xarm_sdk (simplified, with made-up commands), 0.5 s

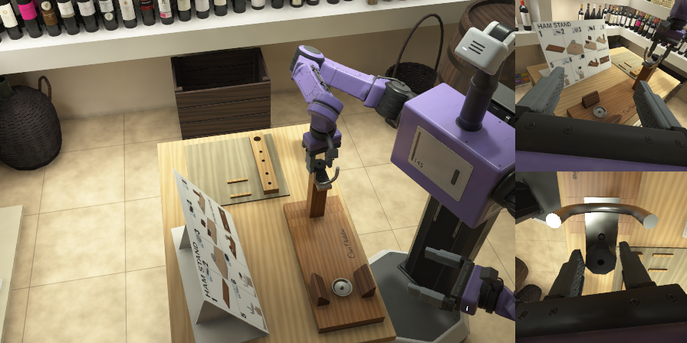R 400 -195 237, 0 0 -100, 98 -20 -1, 48. L 488 250 342, 39 -90 -19, -92 -40 1, 94. Camera 1109 550 1311, -38 -56 -73, -82 57 -1
right.set_servo_cartesian([400.2, -195.3, 236.7, -179.7, 0.0, 78.4])
right.set_gripper_position(433)
left.set_servo_cartesian([487.9, 249.9, 341.7, 175.5, -79.2, -62.1])
left.set_gripper_position(850)

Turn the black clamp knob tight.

right.set_servo_cartesian([399.8, -194.9, 236.9, -179.7, 0.0, 86.9])
left.set_servo_cartesian([487.7, 250.1, 341.8, 175.5, -79.2, -62.0])
